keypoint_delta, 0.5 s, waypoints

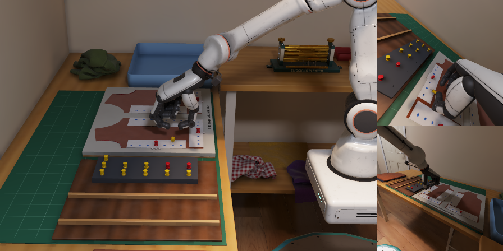R -37 725 1392, -1 100 1, -100 -1 1, 9, tips 24 45 154, 25 89 156, 9 62 105, -14 57 94, -30 56 85. Base. Camera 785, 0 46 89, 100 -1 0

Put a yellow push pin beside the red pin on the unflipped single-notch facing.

R493546502508499496499500496t500500500i500500500m500500500r500500499l500500500 B500500500
